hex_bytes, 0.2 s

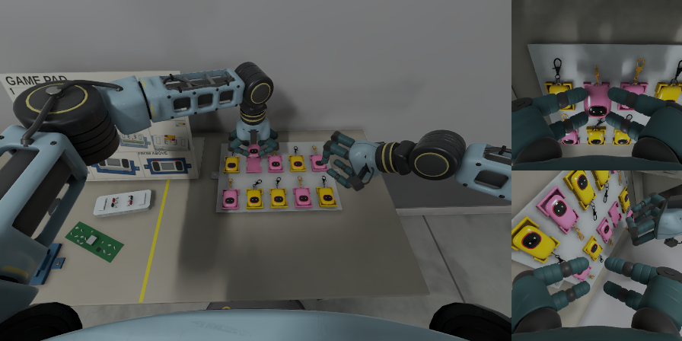R 175 444 322, -59 68 43, -52 -73 44, 17, tips 18 -16 109, 19 17 109, -19 16 109, -19 -17 109. L -7 495 393, 0 100 0, 100 0 2, 22, tips 18 20 108, 19 -19 107, -19 -18 107, -19 19 107. Base. Head 0 56. Camera 1319, 0 83 56, 100 0 0

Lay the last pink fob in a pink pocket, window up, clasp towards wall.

800800800800800800D9B800800800800800800800800800800800800795806869800800800EFE800800800800800800800800800800800800800800800800800
